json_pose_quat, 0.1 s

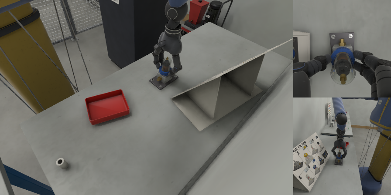R 663 195 75, 0 0 -100, -91 40 0, 50, tips 0 -37 176, 15 35 178, -15 36 178. Camera 854 -369 590, -28 56 -78, 87 49 4
{"arm": {"position": [0.663, 0.195, 0.075], "rotation": [0.002, 0.546, -0.838, 0.000], "gripper": 0.050, "thumb": [0.000, -0.037, 0.176], "index": [0.015, 0.035, 0.178], "middle": [-0.015, 0.036, 0.178]}}

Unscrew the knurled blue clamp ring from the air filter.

{"arm": {"position": [0.662, 0.197, 0.075], "rotation": [0.002, 0.714, -0.700, -0.001], "gripper": 0.034, "thumb": [0.000, -0.015, 0.170], "index": [0.015, 0.019, 0.174], "middle": [-0.015, 0.019, 0.174]}}
